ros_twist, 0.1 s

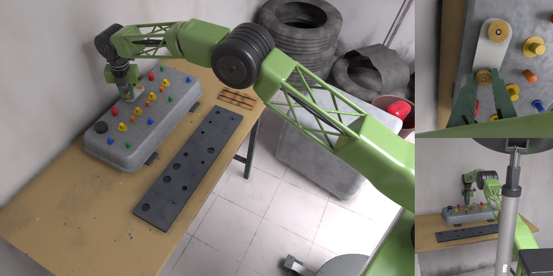R 1121 243 106, 0 -1 -100, -72 -69 0, 24. Camera 302 666 933, 44 -46 -77, -72 -70 0

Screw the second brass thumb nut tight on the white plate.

twist: {linear: {x: 0.004, y: -0.002, z: 0.001}, angular: {x: 0.00, y: 0.02, z: -1.50}}
gripper: {position: 0.013}
